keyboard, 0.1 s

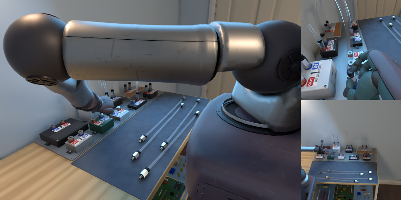R -242 373 743, -43 73 53, 78 0 63, 6, tips 17 33 107, 18 61 109, 7 45 63, -11 43 56, -22 42 50. Base. Camera 451, -1 40 91, 100 3 0

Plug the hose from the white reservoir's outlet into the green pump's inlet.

> f3 w1 x6
